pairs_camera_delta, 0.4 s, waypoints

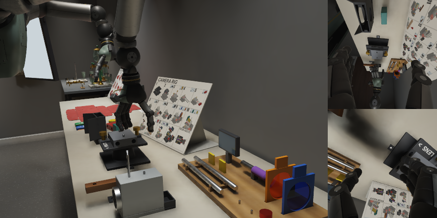R -92 57 1015, 10 97 24, -84 -5 54, 86, tips 0 -57 146, 23 48 147, 0 48 147, -23 48 147. L -230 -149 1345, 20 95 -26, 94 -11 33, 126, tips 0 76 145, 23 -74 147, 0 -74 147, -23 -74 147. Base. Camera 406, -5 -98 -21

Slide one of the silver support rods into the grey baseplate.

R: position x=+110 y=+35 z=-76 rotation rx=-2.5 ry=-26.5 rz=-8.4 grip=-23 thumb thumb_x=+0 thumb_y=+14 thumb_z=-1 index index_x=+0 index_y=-11 index_z=+0 middle middle_x=+0 middle_y=-11 middle_z=+0 ring ring_x=+0 ring_y=-11 ring_z=+0 | L: position x=+0 y=+1 z=+1 rotation rx=+0.1 ry=+0.0 rz=+0.0 | base forward=+0 left=+0 turn_left=+0.0
